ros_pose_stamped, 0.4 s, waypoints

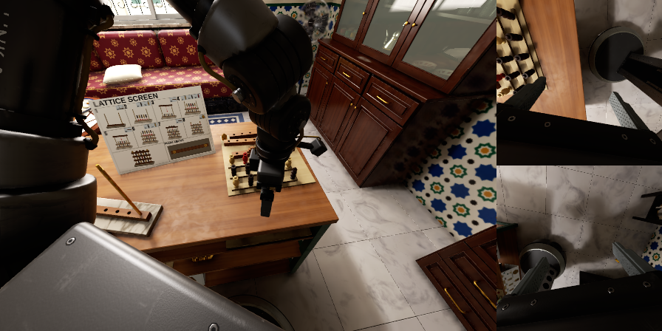R 50 -728 994, 0 0 -100, -56 -83 0, 110. L 375 87 1009, 0 0 -100, -98 -22 0, 110. Base. Head 23 47. Camera 122 31 1363, 63 27 -73, 40 -92 0
right_pose: {position: {x: 0.0503, y: -0.7283, z: 0.9942}, orientation: {x: -0.956, y: 0.294, z: -0.002, w: 0.002}}
right_gripper: {position: 0.1100}
left_pose: {position: {x: 0.3749, y: 0.0872, z: 1.0095}, orientation: {x: -0.782, y: 0.624, z: -0.002, w: 0.001}}
left_gripper: {position: 0.1100}
base: {forward: 0.0000, left: 0.0000, turn_left: 0.000}
head: {pan: 0.407, tilt: 0.813}

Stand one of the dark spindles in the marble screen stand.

right_pose: {position: {x: 0.0530, y: -0.7278, z: 0.9944}, orientation: {x: -0.956, y: 0.293, z: -0.001, w: 0.001}}
left_pose: {position: {x: 0.3763, y: 0.0880, z: 1.0091}, orientation: {x: -0.782, y: 0.624, z: -0.001, w: 0.000}}
base: {forward: -0.0002, left: 0.0000, turn_left: 0.097}
